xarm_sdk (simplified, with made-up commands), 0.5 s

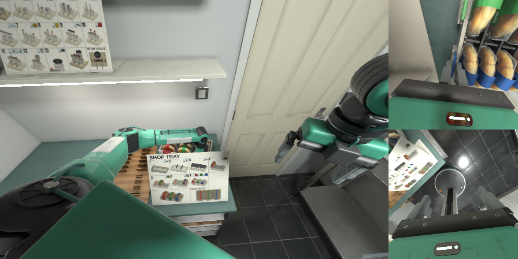R 403 -131 524, 0 0 -100, 0 -100 0, 110. L 612 228 78, 0 0 -100, 97 25 0, 11. Base. Head 26 43. Camera 131 37 809, 65 32 -68, 44 -90 0
right.set_servo_cartesian([403.0, -131.5, 524.4, 180.0, 0.1, 0.0])
right.set_gripper_position(850)
left.set_servo_cartesian([612.0, 228.4, 77.8, 179.9, 0.2, 104.3])
left.set_gripper_position(83)
base.move(0.0, 0.0, 0.0)
head.move(26.1, 43.0)

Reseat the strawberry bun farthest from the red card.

right.set_servo_cartesian([403.3, -131.7, 524.3, 180.0, 0.1, 0.0])
left.set_servo_cartesian([611.9, 228.5, 113.0, 179.9, 0.1, 104.4])
left.set_gripper_position(106)
base.move(-0.1, 0.1, 0.0)
head.move(26.0, 42.9)
